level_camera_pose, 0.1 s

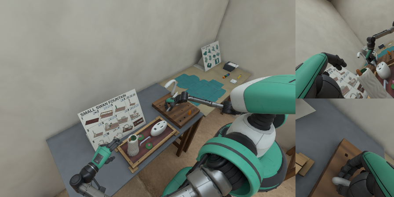R 210 867 830, 0 100 -2, -66 1 75, 13, tips 15 32 125, 24 59 126, 6 59 126, -10 40 66, -22 39 60. L -141 729 380, 40 64 66, -33 77 -55, 83, tips 15 2 125, 24 -96 126, 7 -96 125, -10 -41 66, -22 -39 59. Base. Camera 889, 3 67 74, 100 -4 0
R553717458500600498434501575013t500500500i500500500m500500500r500500500l500500500 L465682345540564566467577445083t500500500i500500500m500500500r500500500l500500500 B500500500

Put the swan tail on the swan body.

R553717458500600498434501575000t501512497i499497498m500494498r500500498l501501498 L465682345540564565467577445083
